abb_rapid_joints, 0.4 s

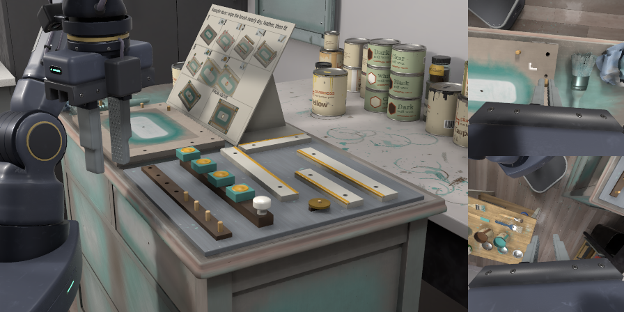R joints -12 2 13 91 -19 96 55, 353 -183 237, 0 0 -100, 50 86 -1, 26. L joints 56 19 -55 76 22 74 -74, 24 682 71, 0 0 -100, -58 81 0, 6. Torso joints 572. Base. Camera 587 -814 480, -14 93 -35, 99 14 -1
T_ROB_R: MoveAbsJ [-12.1,1.9,13.2,91.5,-18.6,95.5,55.2], vmax, fine, tool0;
T_ROB_R: g_MoveTo 26.2;
T_ROB_L: MoveAbsJ [56.2,19.2,-54.7,75.7,22.1,73.7,-73.6], vmax, fine, tool0;
T_ROB_L: g_MoveTo 6.3;
Set_torso [572.0];
Set_base [0.0,0.0,0.0];

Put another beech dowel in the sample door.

T_ROB_L: MoveAbsJ [56.3,19.7,-54.3,77.0,22.5,72.1,-74.0], vmax, fine, tool0;
T_ROB_L: g_MoveTo 0.3;
Set_base [0.0,-0.1,0.0];
